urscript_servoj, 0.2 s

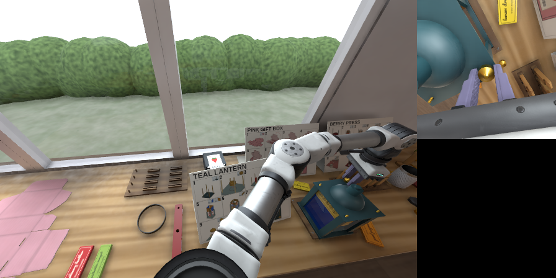R joints 40 96 90 51 85 94 -164, 518 -617 195, 0 0 -100, 95 -30 0, 24. Torso joints 675. Base. Head -7 39. Camera 255 -10 678, 77 -9 -63, -12 -99 0
servoj([0.6985, 1.6732, 1.5691, 0.8924, 1.4899, 1.6346, -2.8624])
rq_move(199)
set_torso([0.675])
set_base([0.000, 0.000, 0.0000])
set_head([-0.1219, 0.6795])

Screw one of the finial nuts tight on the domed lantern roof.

servoj([0.6999, 1.6714, 1.5660, 0.8868, 1.4932, 1.6368, -2.5576])
rq_move(215)
set_head([-0.1237, 0.6792])
